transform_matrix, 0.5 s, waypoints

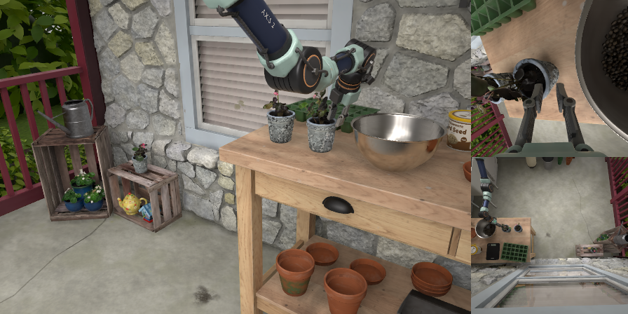R 629 82 1004, 28 37 -89, -17 -89 -42, 24. Base. Camera -449 -467 1378, 68 62 -39, 66 -75 -3
matrix: 0.944 -0.172 0.282 0.629 -0.272 -0.890 0.367 0.082 0.188 -0.423 -0.886 1.004; gripper: 0.024
base: 0.000 0.000 0.000

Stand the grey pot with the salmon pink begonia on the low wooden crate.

matrix: 0.943 -0.171 0.285 0.638 -0.272 -0.890 0.365 0.091 0.191 -0.422 -0.886 0.979
